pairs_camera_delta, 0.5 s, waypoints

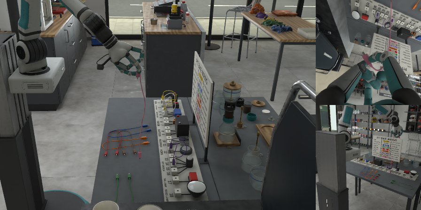R -86 -137 1415, 63 69 37, 41 -69 60, 38, tips 0 28 99, 12 -2 142, 16 21 108, -16 21 108, -12 -2 143. Base. Camera 1022, 2 -90 -44

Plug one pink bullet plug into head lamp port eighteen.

position x=-35 y=+114 z=+53 rotation rx=+18.2 ry=+10.3 rz=+9.2 thumb thumb_x=+0 thumb_y=+0 thumb_z=+0 index index_x=-11 index_y=+1 index_z=-7 middle middle_x=+0 middle_y=+0 middle_z=+0 ring ring_x=+0 ring_y=+0 ring_z=+0 little little_x=+11 little_y=+1 little_z=-7 | base forward=+0 left=+0 turn_left=+0.0
